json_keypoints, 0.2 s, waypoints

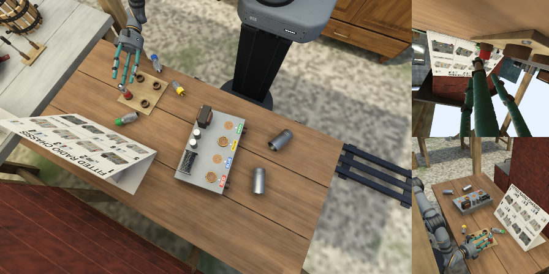R 483 -440 87, 94 30 -17, -30 49 -82, 58. Base. Camera 743 122 820, -24 -17 -95, -46 89 -4
{"arm": {"points": [370.8, -476.1, 107.4, 495.4, -459.3, 118.9, 471.5, -421.2, 54.6]}, "base": [0.0, 0.0, 0.000]}

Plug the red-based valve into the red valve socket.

{"arm": {"points": [375.2, -482.3, 136.9, 496.5, -459.0, 119.6, 463.2, -418.1, 76.0]}}
